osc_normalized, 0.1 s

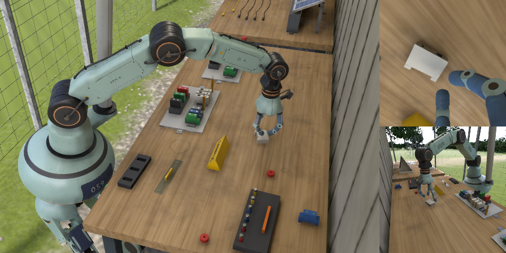R 462 422 60, 0 1 -100, 61 -79 0, 65, tips 0 -88 145, 15 9 147, -15 8 147. Base. Camera 895 -664 935, -46 65 -60, 82 57 0

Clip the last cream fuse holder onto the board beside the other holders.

[0.003, -0.003, -0.022, 0.000, 0.000, 0.000, 0.08, 0.000, 0.000, 0.000, 0.000, 0.000, 0.000, 0.000, 0.000, 0.000, 0.000, 0.000, 0.000]
